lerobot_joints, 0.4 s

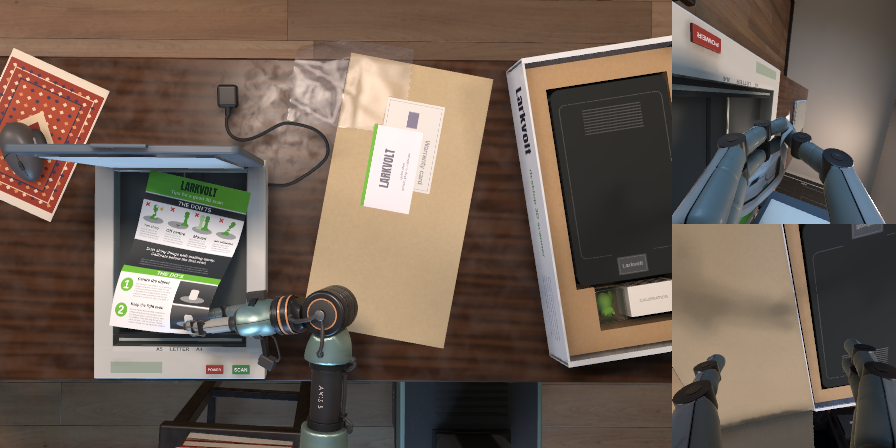R joints 57 0 58 0 -116 -90, 657 -237 215, 0 0 -100, 0 100 0, 126, tips 0 -75 146, 12 74 147, -12 74 147. L joints 0 33 94 -37 -102 -90, 387 634 135, -15 93 -35, -5 34 94, 0, tips 0 5 146, 12 -5 147, -12 -6 148. Torso joints 934. Camera 554 420 1232, 0 -1 -100, 1 -100 1
{"right_j1.pos": 57.3, "right_j2.pos": 0.0, "right_j3.pos": 58.3, "right_j4.pos": -0.1, "right_j5.pos": -115.6, "right_j6.pos": -90.0, "right_grip.pos": 100, "right_thumb_x.pos": 0.0, "right_thumb_y.pos": -74.9, "right_thumb_z.pos": 145.6, "right_index_x.pos": 11.5, "right_index_y.pos": 73.6, "right_index_z.pos": 146.7, "right_middle_x.pos": -11.5, "right_middle_y.pos": 73.6, "right_middle_z.pos": 146.7, "left_j1.pos": 0.4, "left_j2.pos": 33.1, "left_j3.pos": 94.3, "left_j4.pos": -37.0, "left_j5.pos": -102.1, "left_j6.pos": -89.7, "left_grip.pos": 0, "left_thumb_x.pos": 0.0, "left_thumb_y.pos": 5.5, "left_thumb_z.pos": 146.3, "left_index_x.pos": 11.5, "left_index_y.pos": -4.7, "left_index_z.pos": 147.3, "left_middle_x.pos": -11.5, "left_middle_y.pos": -6.0, "left_middle_z.pos": 148.1, "t1.pos": 933.8}

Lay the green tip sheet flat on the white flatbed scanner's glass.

{"right_j1.pos": 57.3, "right_j2.pos": 0.0, "right_j3.pos": 58.2, "right_j4.pos": -0.1, "right_j5.pos": -115.5, "right_j6.pos": -90.0, "right_grip.pos": 100, "right_thumb_x.pos": 0.0, "right_thumb_y.pos": -74.9, "right_thumb_z.pos": 145.6, "right_index_x.pos": 11.5, "right_index_y.pos": 73.6, "right_index_z.pos": 146.8, "right_middle_x.pos": -11.5, "right_middle_y.pos": 73.6, "right_middle_z.pos": 146.8, "left_j1.pos": -3.8, "left_j2.pos": 36.1, "left_j3.pos": 96.6, "left_j4.pos": -23.2, "left_j5.pos": -101.8, "left_j6.pos": -84.4, "left_grip.pos": 0, "left_thumb_x.pos": 0.0, "left_thumb_y.pos": -1.9, "left_thumb_z.pos": 142.9, "left_index_x.pos": 11.5, "left_index_y.pos": 0.8, "left_index_z.pos": 145.0, "left_middle_x.pos": -11.5, "left_middle_y.pos": 0.9, "left_middle_z.pos": 145.3, "t1.pos": 933.8}
